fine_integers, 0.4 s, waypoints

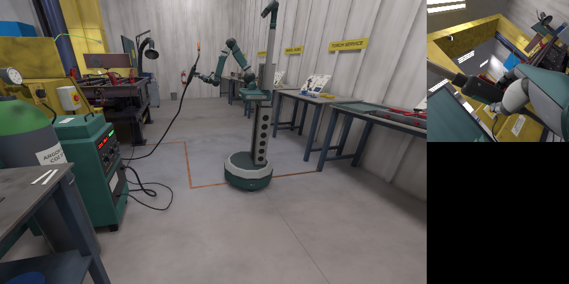R 601 -2 1195, 82 55 19, 50 -83 25, 34, tips 7 23 123, 20 70 125, 5 75 126. Base. Camera 414 1790 1296, 0 -91 -41, -100 1 0
60074,-192,119458,-16932,-7588,-22095,3440,673,2347,12324,2033,7050,12477,453,7524,12585,0,0,0

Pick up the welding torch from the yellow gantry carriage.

59818,-152,119859,-16887,-7707,-22180,1975,1371,5133,11442,2078,5321,11982,440,6358,12253,-1033,-10,224
